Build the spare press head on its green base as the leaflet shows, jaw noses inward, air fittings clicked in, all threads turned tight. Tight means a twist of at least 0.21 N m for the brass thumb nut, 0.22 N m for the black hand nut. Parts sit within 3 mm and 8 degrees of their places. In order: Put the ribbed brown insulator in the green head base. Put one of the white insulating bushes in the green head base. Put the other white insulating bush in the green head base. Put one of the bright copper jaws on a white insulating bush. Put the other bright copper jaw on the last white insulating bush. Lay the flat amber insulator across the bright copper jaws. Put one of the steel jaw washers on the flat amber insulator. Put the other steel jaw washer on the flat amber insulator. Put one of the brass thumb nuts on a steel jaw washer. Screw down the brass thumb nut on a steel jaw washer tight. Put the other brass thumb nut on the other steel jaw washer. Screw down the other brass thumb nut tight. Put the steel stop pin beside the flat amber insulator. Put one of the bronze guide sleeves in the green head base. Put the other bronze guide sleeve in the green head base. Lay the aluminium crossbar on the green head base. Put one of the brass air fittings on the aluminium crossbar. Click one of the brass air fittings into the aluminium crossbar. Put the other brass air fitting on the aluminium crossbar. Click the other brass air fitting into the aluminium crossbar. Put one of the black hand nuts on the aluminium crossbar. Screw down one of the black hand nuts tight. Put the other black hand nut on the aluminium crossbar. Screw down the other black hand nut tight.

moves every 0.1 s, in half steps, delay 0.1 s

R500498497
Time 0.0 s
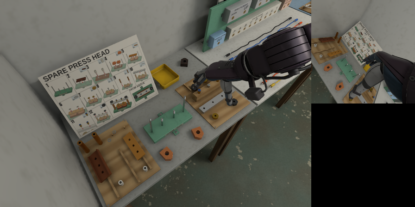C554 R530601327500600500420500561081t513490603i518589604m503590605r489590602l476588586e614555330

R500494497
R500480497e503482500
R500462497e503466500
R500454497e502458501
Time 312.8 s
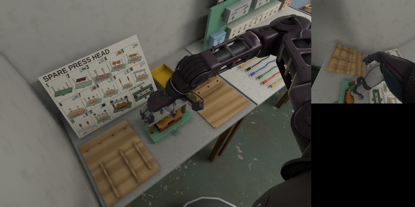C554 R494630326500600500401500485079t512493604i520585605m505585605r492534555l482533550e578580355

hold
hold
hold
hold
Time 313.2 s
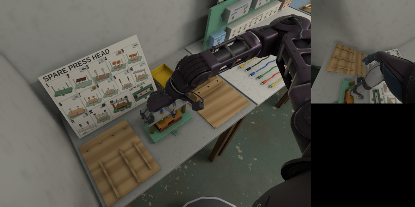C554 R494630326500600500401500485079t512493604i520585605m505585605r492534555l482533550e578580355

done
